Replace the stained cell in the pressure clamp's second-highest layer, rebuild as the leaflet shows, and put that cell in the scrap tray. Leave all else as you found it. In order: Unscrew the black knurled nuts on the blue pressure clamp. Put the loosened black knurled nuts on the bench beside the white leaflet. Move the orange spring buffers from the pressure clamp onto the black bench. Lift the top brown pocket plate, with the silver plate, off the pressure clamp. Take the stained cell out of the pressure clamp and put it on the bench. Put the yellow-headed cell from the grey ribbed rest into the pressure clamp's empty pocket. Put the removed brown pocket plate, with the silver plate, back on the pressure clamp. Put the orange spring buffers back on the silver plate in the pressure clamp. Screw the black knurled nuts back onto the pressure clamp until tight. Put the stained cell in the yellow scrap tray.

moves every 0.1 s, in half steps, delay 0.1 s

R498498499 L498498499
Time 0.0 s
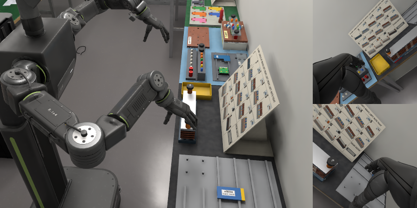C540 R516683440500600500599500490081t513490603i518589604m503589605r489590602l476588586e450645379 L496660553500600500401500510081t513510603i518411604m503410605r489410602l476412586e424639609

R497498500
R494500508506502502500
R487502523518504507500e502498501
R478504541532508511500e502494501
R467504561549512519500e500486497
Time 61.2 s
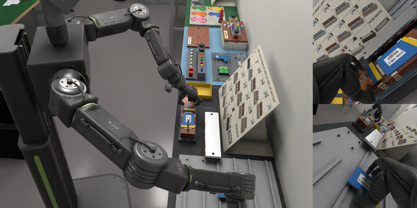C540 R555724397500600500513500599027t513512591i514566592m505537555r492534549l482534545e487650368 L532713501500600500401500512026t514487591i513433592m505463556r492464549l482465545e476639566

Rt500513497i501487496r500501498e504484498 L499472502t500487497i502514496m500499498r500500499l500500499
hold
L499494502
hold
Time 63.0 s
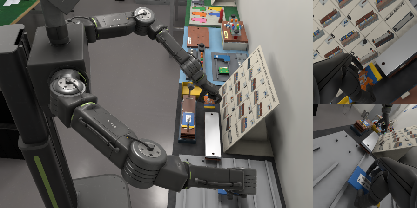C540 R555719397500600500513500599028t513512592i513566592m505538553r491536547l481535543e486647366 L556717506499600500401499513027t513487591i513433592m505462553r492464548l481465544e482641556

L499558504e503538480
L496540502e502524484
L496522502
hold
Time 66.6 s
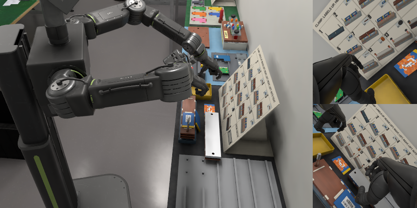C540 R536692490497600500600502509018t514518590i514560592m505537561r492534553l482533548e507622416 L559704538500600501401500512035t513493594i513428595m505464562r492467555l482467550e472634571

Rt503500505i502497502m500499502r499500504l501500504
Rt503496505i502497502m500501505r499500505
Rt503495505i502496502m499501505r499500505l499500504
Rt502492504i502505502m499502505r499501505l499500504
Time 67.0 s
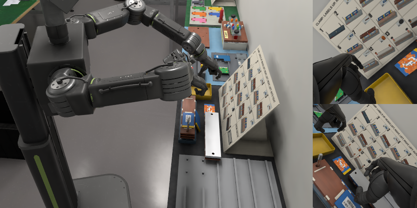C540 R536692490497600500599503510018t516516595i516558594m505536565r491533557l483533552e507622416 L559704539500600500401500512035t513493594i513428595m505464562r492467555l482467550e472634571

Rt502493504i501506502m499502505r499501505l499500504
Rt502492503i501507502m500502505r499501505l499501504
Rt502493503m500502505r500502505l499501504
Rt501493503i500503502m500503505r500502505l499501504
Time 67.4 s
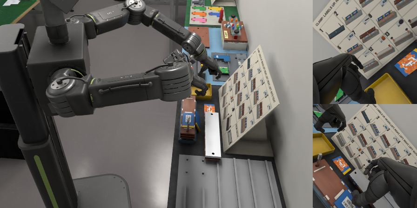C540 R536692490497600500599503510031t519507599i518563596m504538571r490534563l481533556e507622416 L559704539500600500401500512035t513493594i513428595m505464562r492467555l482467550e472634571

Rt501493502m500503505r500502505l500502504
Rt500492501i500502501m500503505r500502505l500502504
Rt499492501i500502502m500504505r500503505l500502504
Rm500504505r500503505l500502504
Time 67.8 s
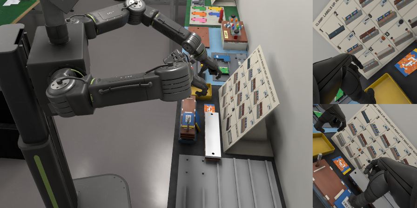C540 R536692490497600500599503510043t520498602i518566598m504541577r490537569l480535561e507622416 L559704539500600500401500512035t513493594i513428595m505464562r492467555l482467550e472634571

Rt498495500i500502501m500504505r500503505l500503504
Rt498496500i500503501m500504505r500504505l500503504
Rt499496500i500503501m500505504r500504505l500503504
Rt499496500m500505504r500504504l500503504
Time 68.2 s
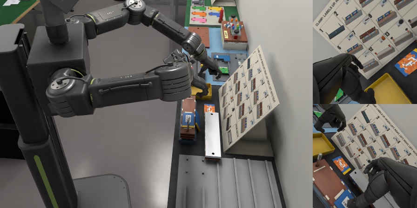C540 R536692490497600500599503510053t518492602i518569600m504547583r490541576l480538566e507622416 L559704539500600500401500512035t513493594i513428595m505464562r492467555l482467550e472634571

Rt500497500i500502501m500505504r500504504l500504504
R498500496t500497500i500502501m500505504r500505504l500504504
Rt500497500i500502501m500506504r500505504l500504503
Rt500497499i500503501m500506504r500505504l500504503
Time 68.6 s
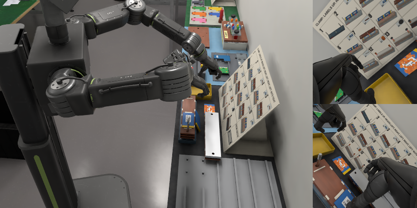C540 R536692490497600500599503510062t517488603i518572601m504553588r490546581l480542572e507622416 L559704539500600500401500512035t513493594i513428595m505464562r492467555l482467550e472634571

Rt499496499m500506503r500505504l500504503
Ri500503501m500506503r500506504l500505503
Rt500498499m500507503r500506503l499505503
Ri500503501m500507503r499506503l499505503
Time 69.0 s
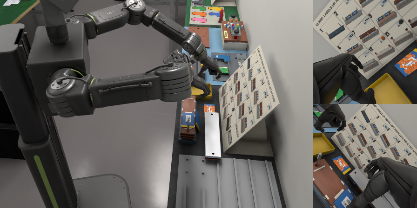C540 R536692490497600500599503510072t516484601i518575602m504560592r490553586l480547575e507622416 L559704539500600500401500512035t513493594i513428595m505464562r492467555l482467550e472634571

Ri500503501m500507502r499506503l499505502
R500500497500494500500i500503500m500507502r499506503l500505502
R500504497500486500500i500503500m500507502r500507502l500506502
R501508496501474498500t500501500i500503500m500508501r500507502l499506502
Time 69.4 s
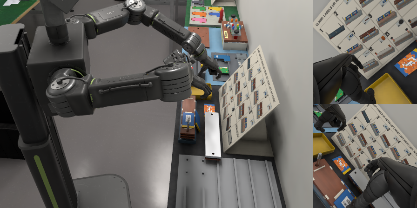C540 R537692490497600500599503511078t517484601i518579603m504569596r489560590l479554578e507622415 L559704539500600500401500512035t513493594i513428595m505464562r492467555l482467550e472634571

R501510496501462498500m500508501r500507502l499506502
R502512494501454498500i500502500m500508501r500507501l499506501
R502514494501450498500t500501501i500502500m500508500r500507501l499506501
R502516494501448498500t500501501i500502500m500508500r500507501l499506501e496506466
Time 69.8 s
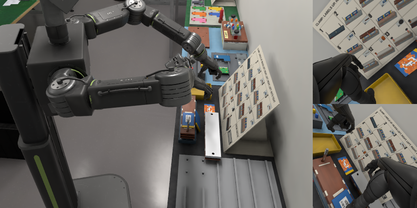C540 R537694489498600499595502530081t517485601i518582603m504579597r489569592l478561580e507623412 L559704539500600500401500512035t513493594i513428595m505464562r492467555l482467550e472634571

R502516494501448498500i500502500m500508500r499507501l499506500
R503516493501448498500t500499499i500502500m500507500r499508500l499506500
R503514493501448498500t500498499i500502500m500505500r499508500l499506500
R503514493501448498500i500502500m500504500
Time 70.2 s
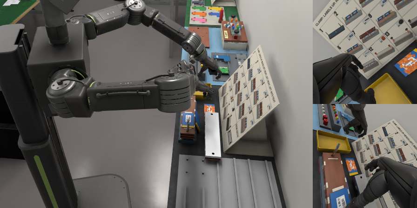C540 R538697489499600499583501556081t517485602i518584603m504588597r489578593l477568581e506624407 L559704539500600500401500512035t513493594i513428595m505464562r492467555l482467550e472634571

R502514494503448500500t500499500i501502500m500503501r500504501l499504500
R504514495503448500500i500502500m500503501r500503501l500503501
R504516495503448500500i500502500m500503501r500503501
R504518495501448498500i500502500m500503501r500503501l500502501
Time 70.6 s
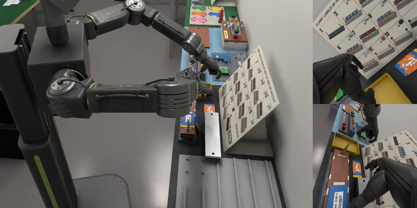C540 R538699488499600500564501577081t517483601i518587603m504592598r488584593l476574582e506626403 L559704539500600500401500512035t513493594i513428595m505464562r492467555l482467550e472634571

R502520494501448498500i500502500m500503500r500503501l499503500
R502524494501448498500i500503500m500503500r500503501l499503500
R504528495501448498500i500503499m500503500r500503500
R504532495501450498500i500504499r500503500l500502501
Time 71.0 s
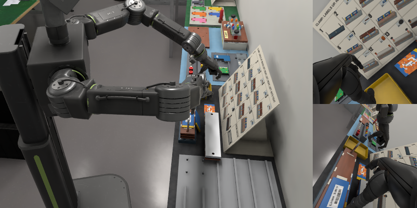C540 R539702487500600500540500592081t517484601i518591603m504596598r488588595l475577582e506628402 L559704539500600500401500512035t513493594i513428595m505464562r492467555l482467550e472634571

R502534494500454500500i501505498m500502500r500503500
R501530496500462500500i501503499m500502500l500502500
R498522496500472500500i501504499m500502500r500502500l500503500e501540506
Ri500502499m500502500r500502500e501522506
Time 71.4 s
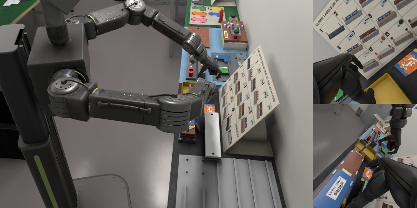C540 R540708487499600500518501598081t517484601i519595601m504599599r488591595l475579583e506637401 L559704539500600500401500512035t513493594i513428595m505464562r492467555l482467550e472634571

R497506498501492498500i500503499m500502500r500502500
R498500499m500502500r500502500l499502500
Rm500502500r500502500l499502500
Rm500502500r500502500
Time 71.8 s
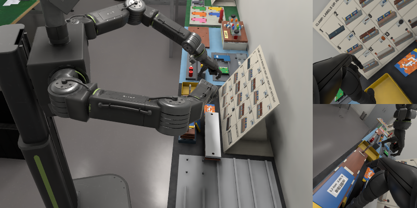C540 R540709487500600500512500599081t517484601i519597601m504602599r488593595l474582583e506640402 L559704539500600500401500512035t513493594i513428595m505464562r492467555l482467550e472634572

Rm500502500r500502500l500502500
R498500499m500502500r500502500l500502500
R498504499500500503500m500502500r500502500l500502500
R500508500501500508500m500502500r500502500l500502500
R500510500501500511500m500502500r500502500l499502500
R501512498501500511500m500502500r500502500l499502499
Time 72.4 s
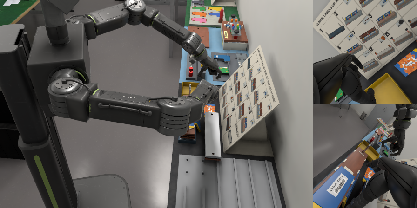C540 R540709487499600500512500599081t517484601i519597601m504605599r488597595l474585583e506641402 L559704539500600500401500512035t513493594i513428595m505464562r492467555l482467550e472634571

R501514498501500511500m500502500r500502500l499503499
R501514498501500511500m500503500r499502500
R500516500503500512500r499502500
R502514501503500512500m500503499r500502500l500502500
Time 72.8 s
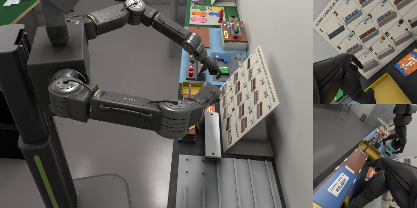C540 R541712487492600501512500599081t517484601i519597601m504608598r488599595l473589582e506644403 L559704539500600500401500512035t513493594i513428595m505464562r492467555l482467550e472634571

R502516501501500511500m500503499r500503500
R503514500501500511500m500503499l500502499
R500514500m500503499r500503499l499503499
R498514499m500503499r500503499
